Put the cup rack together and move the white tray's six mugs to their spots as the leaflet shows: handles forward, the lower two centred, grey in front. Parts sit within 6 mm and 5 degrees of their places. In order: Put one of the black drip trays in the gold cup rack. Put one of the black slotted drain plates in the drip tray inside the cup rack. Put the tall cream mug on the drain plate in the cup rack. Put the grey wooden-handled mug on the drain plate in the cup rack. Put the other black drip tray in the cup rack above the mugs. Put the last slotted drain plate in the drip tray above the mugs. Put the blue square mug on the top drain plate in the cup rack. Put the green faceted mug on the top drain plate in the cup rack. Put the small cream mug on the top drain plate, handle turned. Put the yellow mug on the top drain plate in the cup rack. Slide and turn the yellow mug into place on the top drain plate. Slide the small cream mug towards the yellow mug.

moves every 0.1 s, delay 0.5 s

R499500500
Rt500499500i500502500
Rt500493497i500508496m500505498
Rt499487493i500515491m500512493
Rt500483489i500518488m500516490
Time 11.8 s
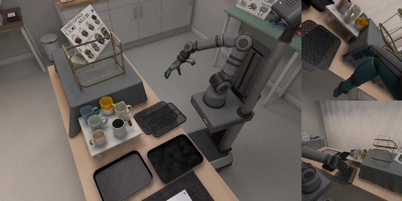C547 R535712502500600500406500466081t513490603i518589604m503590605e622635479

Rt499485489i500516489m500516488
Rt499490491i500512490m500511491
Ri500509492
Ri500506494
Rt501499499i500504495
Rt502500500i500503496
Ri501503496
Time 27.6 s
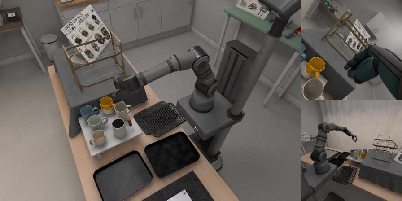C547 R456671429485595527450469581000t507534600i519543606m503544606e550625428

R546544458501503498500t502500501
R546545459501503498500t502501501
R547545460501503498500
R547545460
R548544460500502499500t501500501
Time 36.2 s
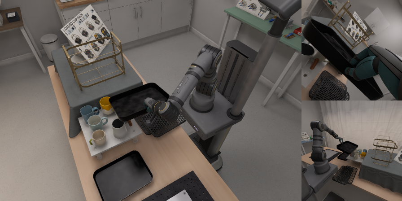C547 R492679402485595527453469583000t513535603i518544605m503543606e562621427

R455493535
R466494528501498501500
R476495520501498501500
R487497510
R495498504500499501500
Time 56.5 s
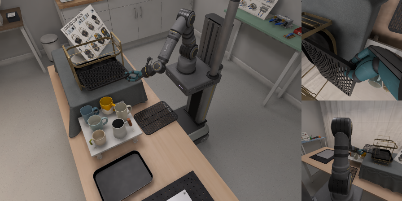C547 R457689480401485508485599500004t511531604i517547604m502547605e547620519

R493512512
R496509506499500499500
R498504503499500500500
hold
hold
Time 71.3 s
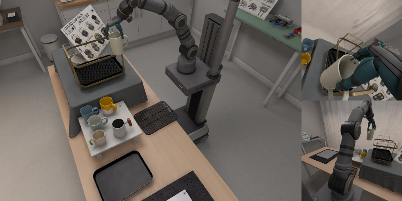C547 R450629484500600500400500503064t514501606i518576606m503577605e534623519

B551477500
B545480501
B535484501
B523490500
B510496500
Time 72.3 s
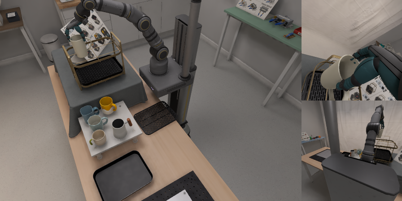C547 R399630479500600500400500503064t513501605i518576606m503577605e485623515

hold
R493500512500498500500
R486501524500496500500
R479505533500493500500
R477509533500491500500
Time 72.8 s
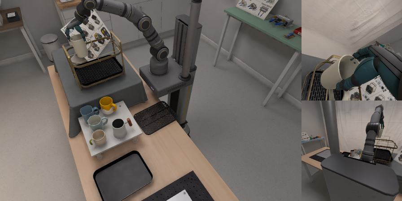C547 R401630479500600500400500503064t513500605i518576606m503577605e485623514

R480510526500491500500
R486509517500493500500
R493506508
R497502503
hold
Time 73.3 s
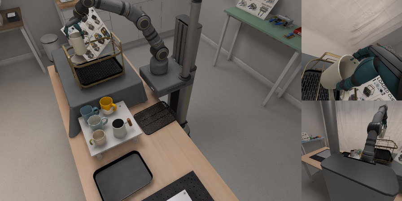C547 R396631487500600500400500497064t513500605i518576606m503577605e484623517

hold
hold
R499512499500500502500
R499526499500500504500
R500540499
R500547500
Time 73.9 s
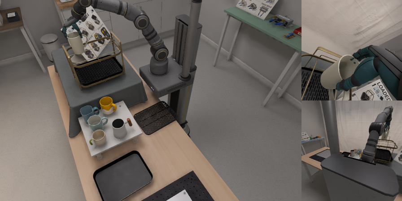C547 R391634493500600500401500489064t513500605i518576606m503577605e483623520

R500551500
R500553500
R500553500
R500551500
R500546500
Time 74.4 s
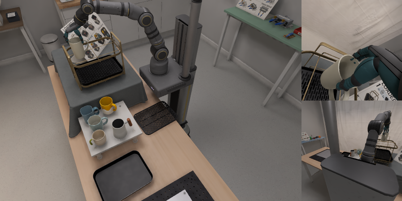C547 R391644493497600500401497489064t513500605i518576606m503577605e488621522

R500539500
R500528500
R499518500
R499509500
Rt500537496m502485498
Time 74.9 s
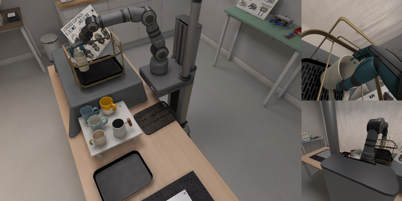C547 R391670493496600500401496489064t513500605i518576606m503577605e492619523

hold
R500500501
hold
Rt501528499i499480499m500488499
Rt500509501i499493500m500496500
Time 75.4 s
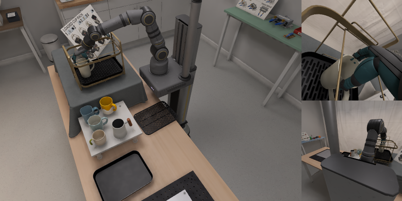C547 R391678493497600500401497489064t513500605i518576606m503577605e491620523

Rt500499500i500501500m500501500
Rt500499500i500501500
Rt500499500i500502500m500502500
Rt500499500i500502500m500502500
Rt501495499i500507500m500507500
Rt501491498i499507500m500509500
R499500500t501491498i499507499
Rt501496499
Rt500501500
Rt500502501
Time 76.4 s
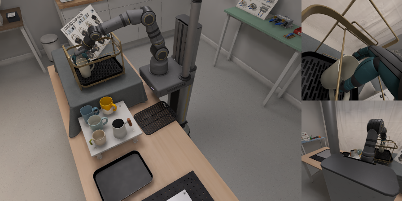C547 R391678493497600500401497489071t511496605i519580606m504580605e492620523

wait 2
R500493501500498498500
R500483501500497497500
R500469501
R500458500500499498500
R501451499
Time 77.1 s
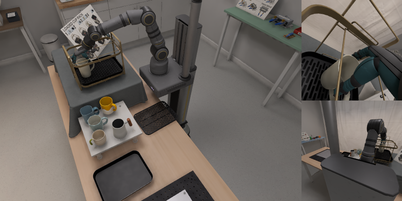C547 R391678493497600500401497489081t513490603i518588605m503588605e491620523

R505450497t500497499i500503499m500503499
R521458485501501500500
R537469471501503501500
R547483457502504501500
R549494449502504501500
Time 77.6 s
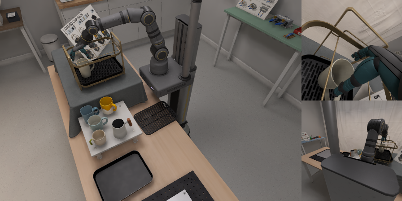C547 R391667493500600500401500486081t513491604i518588605m503588605e491620523

R545504443502503500500
R542511441501503500500
R539518440
R537523440500502499500
R534528441500502499500
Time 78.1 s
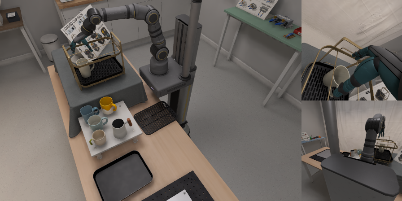C547 R402652484499600501401499489081t512488603i518591604m503591604e498618523

R533533443500503499500
R531537445499502499500
R530541447499502499500
R529544449499502499500
R528547451499503499500
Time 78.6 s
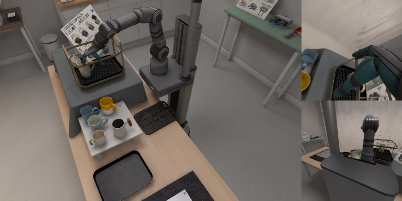C547 R421657457498600503400499493081t512488603i518591604m503591604e500618519

R528549453
R528550455498503500500
R527548458498503500500
R524543463498503501500
R519532472498502501500
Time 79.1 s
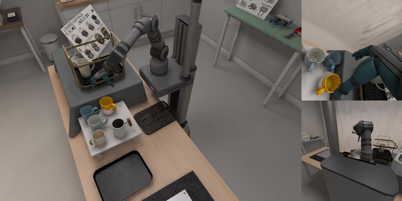C547 R437677430500600503400500498081t512488603i518591604m503591604e494625502

R513521481
R506510491
R502504497
hold
hold
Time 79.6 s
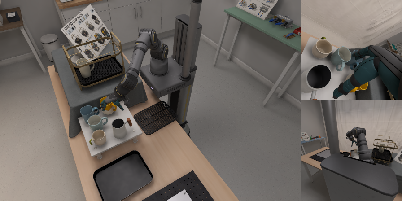C547 R449696411500600502400500502081t512488603i518591604m503591604e493634488

hold
hold
hold
R498499501
hold
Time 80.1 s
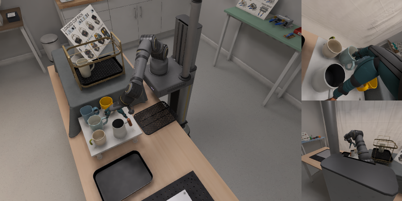C547 R452702406500600500400500503081t512488603i518591604m503591604e494639483

hold
R499499501
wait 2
R499508501500501500500
R499518501
R499527501
R500530501500501499500
R500529501
R500525500
R499520501
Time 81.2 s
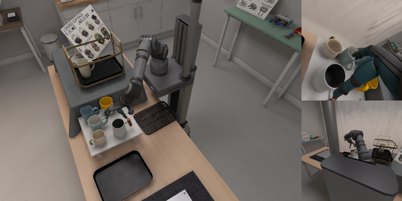C547 R452704406500600500400499504081t512488603i518591604m503591604e494639483

R499515501
R499509501
hold
hold
Rt500504502i500496502m500497501
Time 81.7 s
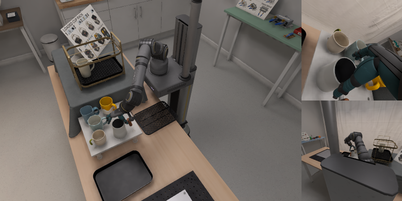C547 R452717406500600500400500505081t512488603i518591604m503591604e493643480

Rt500506502i500494502m500495501
hold
Rt500506501i500497501m500495500
Rt500506500i500495500m500495500
Rm500495500
Rt500504500m500495500
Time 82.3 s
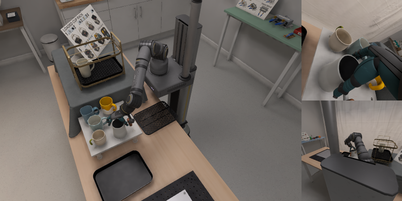C547 R452720406500600500400500505081t513491604i518588605m503589605e493644479

Rt500505500i500497500m500495500
Rt500501500i500495500m500495500
Rt500501500i500499500m500499500
Rt500516501i500491501m500495500
Rt501534498i500482501m500491500
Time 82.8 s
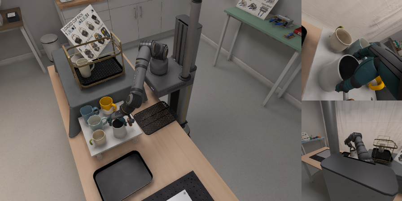C547 R452720406500600500400500505070t513498604i518581605m504581605e493644479

Rt502544493i499473499m500486499
hold
Rt503541492i499472498m500485498
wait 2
R499486501
R499472502
R499456508e500481516
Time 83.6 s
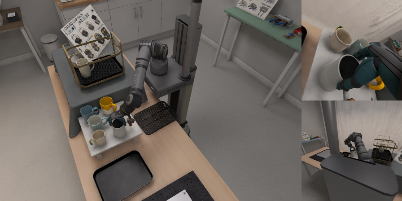C547 R452719406500600500400500505065t513502605i517579606m503579605e493644479

R499448516500501500500e501475522
R498443526e503470529
R497442532500502500500
R495443536
R493444539
R490446540
R488447541
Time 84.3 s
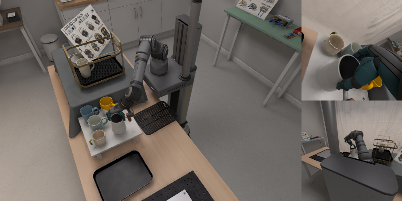C547 R452707408500600500400500505065t513502605i517579606m503579605e493638484

R487448542
R486448542
R486449543
R485450544
R485452545
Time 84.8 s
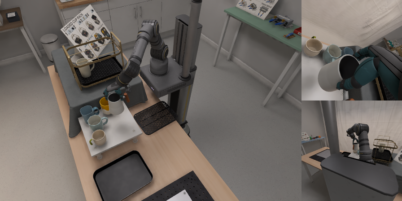C547 R449679426500600499400500506065t513502605i517579606m503579605e498623504

R484453547
R484456548
R483458550500499500500
R482463553
R481468556500498500500
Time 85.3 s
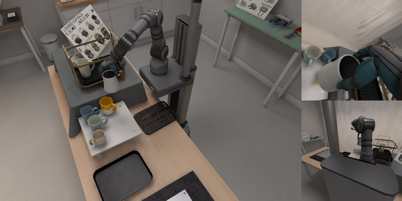C547 R443656445500600500400500506065t513502605i517579606m503579605e504618518

R481476559
R480484561501498500500
R479494562
R478502562501498500500
R477509560
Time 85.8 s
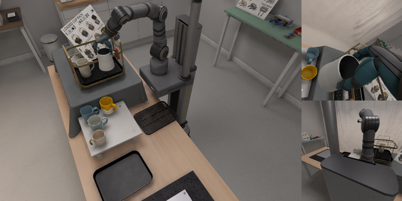C547 R436637468500600499400500505065t513502605i517579606m503579605e509616527

R477512556500499500500
R481511545500499500500
R486509531
R492505517
hold
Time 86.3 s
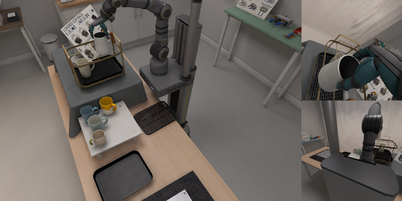C547 R428632493500600500400500503065t513502605i517579606m503579605e514616534

hold
hold
hold
hold
R499500499
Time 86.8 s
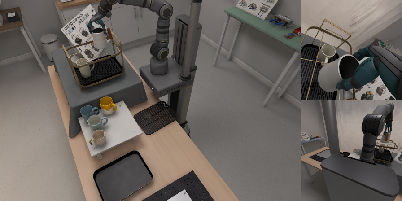C547 R420637511500600500400500501065t513502605i517579606m503579605e516617537

hold
hold
Rt501541492m500485499
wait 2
R500511499501499500500
R499523499501498500500
R499537499
R499545500
R500551500
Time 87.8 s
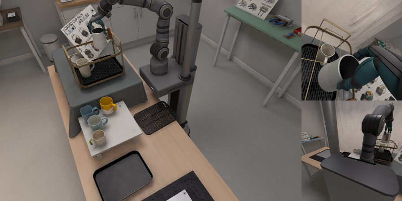C547 R420637511500600500400500501065t512502605i517579606m503579605e516617536

R500553500t504540492
R499553500
R499552500
R499546500
R500539500
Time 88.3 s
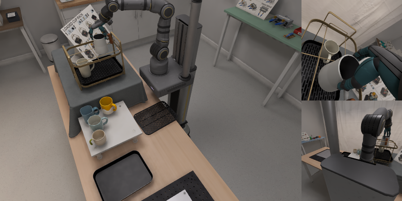C547 R420651511500600501400500499065t511502605i517579606m503580605e520617538

R500528501
R500519500
R499510500
hold
hold
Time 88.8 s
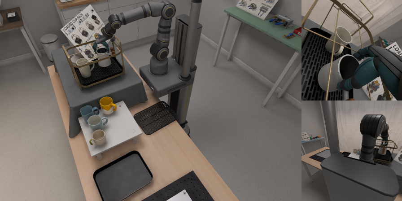C547 R420674511500600501400500499065t512502605i517579606m503579605e520617538

hold
Rt501521500i500486501m500492500
Rt499500500i500499500m500499500
Rt500499500i500501500m500501500
Rt500499500i500502500m500502500
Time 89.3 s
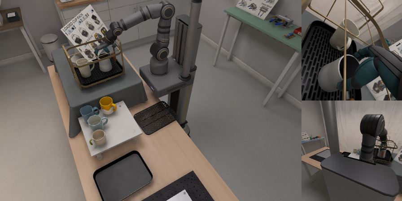C547 R420681511500600501400500499065t512502605i517579606m503579605e519617537

Rt500499500i500502500m500503500
Rt500499500i500503500m500503500
Rt501492499i500507499m500507500
Rt500493499i500505499m500505500
Rt500495500i500502500m500503500
Rt500499500
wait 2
R501486501500499500500
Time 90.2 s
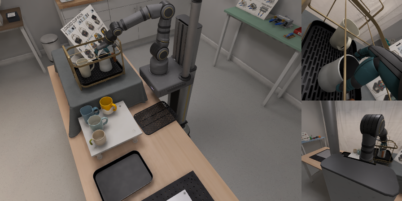C547 R420681511500600501400500499079t513494604i517586605m503586605e519617537

R503471502499499500500
R504458502
R503453502
R502450498501502499500
R501451493501505500500t500504501i500498501m500498500
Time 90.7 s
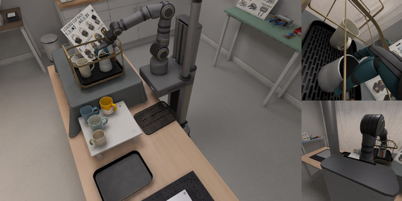C547 R420681511500600501400500499081t513491604i517587605m503587605e520617537

R500462483503512500500t500510501i500493501m500492500
R499476474504517500500t500514500i500489500m500488500
R498490474504516500500t500511500i500490500m500488500
R498499480502512500500t500509499i500492499m500488500
R498502490t500510500i500490500m500488500
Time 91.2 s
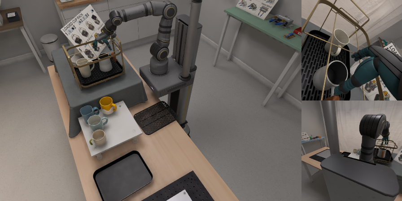C547 R422663511500600500400500499081t513492604i517587605m503587605e522618539

Rt500513500i500490500m500488500
Rt500512500i500489500m500488500
Rt500510500i500488500m500494500
Rt500503500i500494500m500494500
Rt500503500i500494500
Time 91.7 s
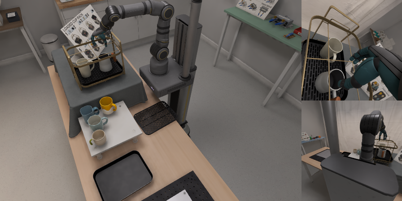C547 R422653502500600505402499520053t513507604i517573605m503572605e516617533

Rt500503499i500496499m500497499
R499500501501500500500t501515496i500489497m500494498
Rt500503499i500497499m500498499
Rt501510497i500494498m500496499
Rt500493502i500505502m500502501
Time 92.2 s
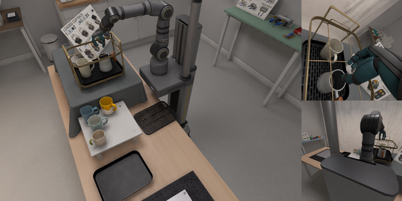C547 R422653501500600505402499521025t513520605i517558606m503558606e516617533

hold
hold
hold
B500503500
B500511500
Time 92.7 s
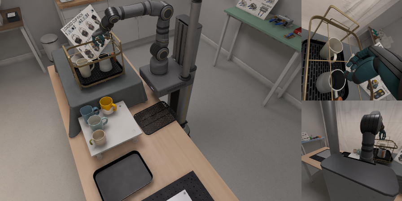C547 R422653502500600506402499521010t513530602i517551604m503553604e516617533

B500523500
B500535500
B500546499
B500554499
B500560499
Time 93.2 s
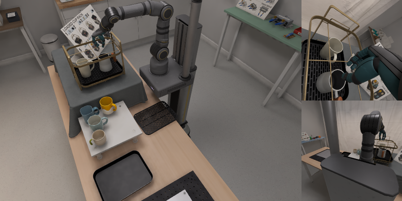C547 R422653501501600505402499521021t513522605i517555606m503556605e517617531

B500564500
B501565500
B501564499
B500560499
B500553499
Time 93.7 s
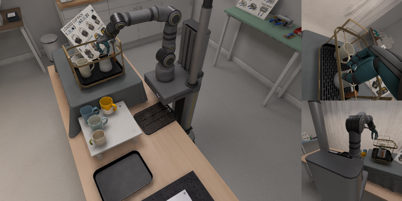C547 R435653479500600505402499521021t513522605i517555606m503556605e530617510

B500544500
B500534500
B500522500
B500510500
B501507500
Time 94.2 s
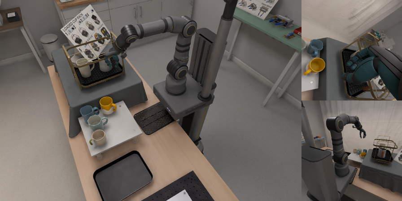C547 R450653452500600506402499522021t513522605i517555606m503556605e543617486

B505514499
B509525499
B512536500
B514546500
B517554500
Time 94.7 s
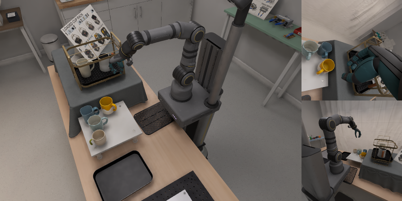C547 R456653441501600505402499522021t513522605i517555606m503556605e551617471

B519559500
B520561499
B520562499
B519562499
B518558500
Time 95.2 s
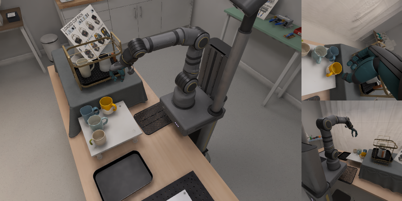C547 R459653423501600505402499522021t513522605i517555606m503556605e553617456

B517552500
B514545500
B511536499
B508525499
B504513500
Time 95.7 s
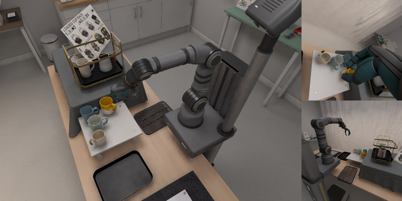C547 R467653385500600506402499522021t513522605i517555606m503556605e562617416

hold
hold
hold
hold
hold
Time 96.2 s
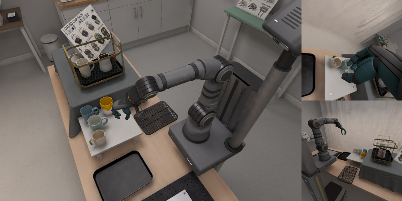C547 R470653368500600506402499522021t513522605i517555606m503556605e565617399

hold
R499508490501505500500
R500518478502510501500
R500535465503516502500
R500549459504520503500
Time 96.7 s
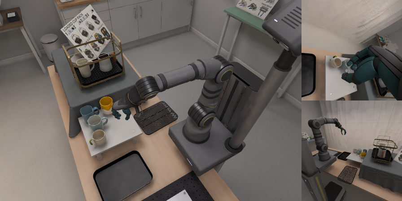C547 R470653368500600506402499522021t513522605i517555606m503556605e565617399

R500561459504520504500
R500567462504519504500
R501571467504517505500
R502572470503516505500
R502573473503515506500
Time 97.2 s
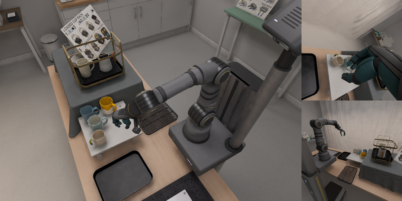C547 R471661360500600508407497535021t513522605i517555606m503556605e561616396

R503573475502514506500
R503574476503513506500
R504575477502512507500
R504575478503512507500
R505574480502512508500
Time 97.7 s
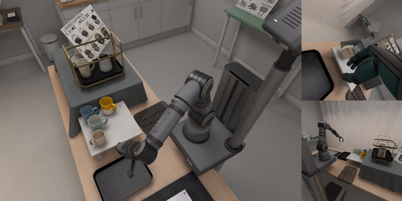C547 R471696343496599516422487562021t513522605i517556606m503556605e540622378

R505570481502511508500
R505563483502510508500
R504548487502508506500
R503532492501505504500
R501517497500503502500
